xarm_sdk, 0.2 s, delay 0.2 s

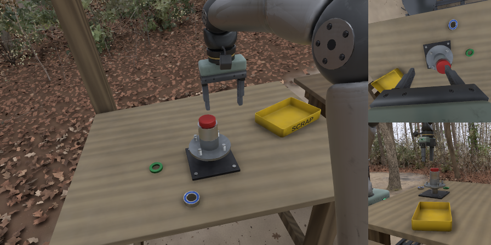R 545 51 222, 0 0 -100, 6 100 0, 78. Base. Camera -8 187 539, 84 -3 -54, -12 -98 -13
arm.set_servo_cartesian([545.3, 50.7, 221.8, -179.8, 0.1, 176.8])
arm.set_gripper_position(603)
base.move(0.0, 0.0, 0.0)

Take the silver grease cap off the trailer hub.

arm.set_servo_cartesian([568.8, 93.2, 216.0, -179.9, 0.1, 175.6])
base.move(0.0, 0.1, 0.0)
